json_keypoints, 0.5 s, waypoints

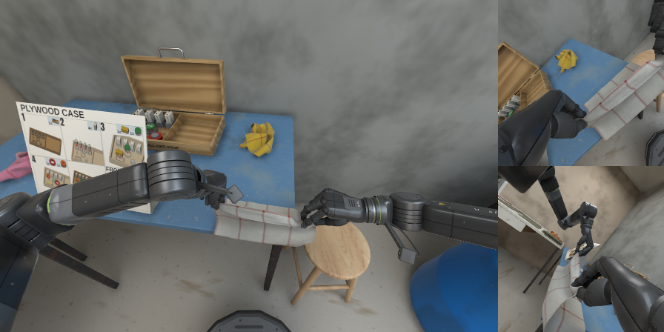R 365 -151 86, 10 63 -77, 13 76 64, 0, tips 16 42 124, 26 49 125, 6 48 126, -10 43 56, -22 42 51. L 397 84 112, -10 3 -99, -95 31 10, 0, tips 15 -46 124, 25 -52 126, 4 -47 125, -12 -47 121, -28 -49 109. Base. Head 0 42. Camera 114 -1 559, 69 0 -73, 0 -100 0
{"right": {"points": [352.9, -226.5, 178.3, 364.1, -158.1, 79.9, 366.7, -143.0, 92.7], "thumb": [15.7, 41.6, 124.4], "index": [25.8, 48.5, 125.2], "middle": [5.8, 48.0, 125.8], "ring": [-10.4, 43.1, 55.6], "little": [-21.9, 41.8, 50.9]}, "left": {"points": [408.9, 79.8, 231.6, 387.6, 86.7, 113.3, 406.5, 80.5, 111.2], "thumb": [15.5, -46.4, 123.5], "index": [25.1, -52.1, 126.2], "middle": [3.9, -47.1, 125.3], "ring": [-12.5, -46.8, 121.4], "little": [-28.0, -49.4, 109.1]}, "base": [0.0, 0.0, 0.000], "head": [-0.001, 0.732]}

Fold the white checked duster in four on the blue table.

{"right": {"points": [366.6, -233.1, 151.4, 378.2, -165.2, 52.7, 381.0, -150.0, 65.5], "thumb": [18.2, 70.2, 110.5], "index": [18.9, 33.9, 118.3], "middle": [4.2, 33.3, 117.5], "ring": [-10.6, 43.4, 55.3], "little": [-21.2, 41.0, 51.5]}, "left": {"points": [446.1, 70.8, 193.3, 413.0, 79.5, 77.8, 432.0, 74.5, 73.7], "thumb": [18.4, -71.2, 110.4], "index": [18.8, -33.4, 118.3], "middle": [4.6, -40.0, 121.4], "ring": [-12.5, -46.7, 121.4], "little": [-27.9, -50.2, 109.1]}, "base": [-0.5, -0.5, 0.000], "head": [-0.002, 0.733]}
